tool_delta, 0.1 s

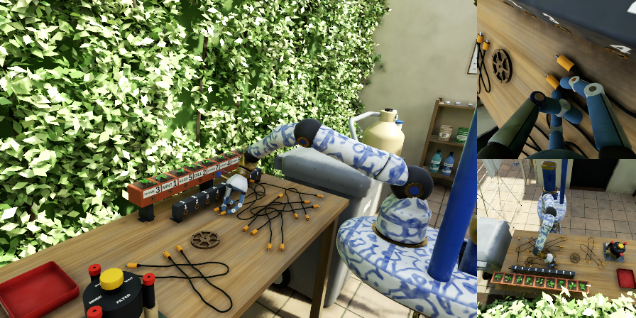R -27 582 1075, -40 81 -43, 56 59 58, 24, tips 0 29 102, 13 8 147, -14 8 146. Base. Camera 602, 1 32 95, 100 -4 0

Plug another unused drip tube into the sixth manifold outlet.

R500502504500500500499t500500500i500500500m500500500 B500500500
